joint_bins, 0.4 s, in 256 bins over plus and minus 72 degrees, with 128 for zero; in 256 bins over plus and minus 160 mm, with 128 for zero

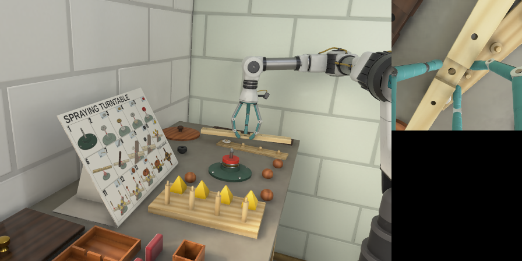R joints 116 90 -115 100 -91 86 102, 422 -498 851, 0 0 -100, 4 100 0, 48, tips 0 -33 200, 25 15 199, -24 15 199. Torso joints 288. Base. Camera 425 805 1270, 15 -94 -30, -98 -18 5

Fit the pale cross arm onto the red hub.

125 115 134 140 132 129 123 48 128 128 128 128 128 128 128 128 128 128 128 128 128
